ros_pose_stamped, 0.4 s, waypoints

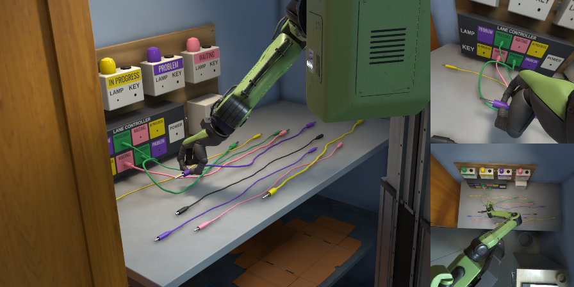R 337 -444 873, 27 19 -94, 54 -84 -1, 2, tips 17 34 106, 19 58 108, 6 45 63, -10 42 56. Base. Camera 395 850 1455, -10 -93 -36, -99 12 -6
pose: {position: {x: 0.3366, y: -0.4440, z: 0.8730}, orientation: {x: -0.946, y: -0.278, z: -0.158, w: 0.054}}
gripper: {position: 0.0019}
thumb: {thumb_x: 0.0174, thumb_y: 0.0344, thumb_z: 0.1063}
index: {index_x: 0.0189, index_y: 0.0576, index_z: 0.1083}
middle: {middle_x: 0.0063, middle_y: 0.0448, middle_z: 0.0631}
ring: {ring_x: -0.0100, ring_y: 0.0422, ring_z: 0.0557}
base: {forward: 0.0000, left: 0.0000, turn_left: 0.000}

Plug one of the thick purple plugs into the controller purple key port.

pose: {position: {x: 0.3292, y: -0.4986, z: 0.9041}, orientation: {x: -0.980, y: -0.063, z: -0.182, w: -0.048}}
gripper: {position: 0.0000}
thumb: {thumb_x: 0.0195, thumb_y: 0.0513, thumb_z: 0.0970}
index: {index_x: 0.0217, index_y: 0.0408, index_z: 0.0978}
middle: {middle_x: 0.0063, middle_y: 0.0449, middle_z: 0.0630}
ring: {ring_x: -0.0099, ring_y: 0.0422, ring_z: 0.0556}
